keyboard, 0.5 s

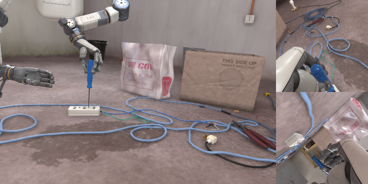R -380 207 788, 83 -3 -56, 54 28 79, 50, tips 15 14 124, 21 79 125, 4 79 125, -12 80 122, -27 82 109. L -189 141 795, 3 93 -36, -99 7 9, 12, tips 16 -34 123, 21 -59 126, 5 -61 125, -13 -52 122, -28 -55 109. Camera 329, 2 26 96, 100 -7 0

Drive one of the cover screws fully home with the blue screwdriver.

R> x1 L> d3 s2 e54 x11
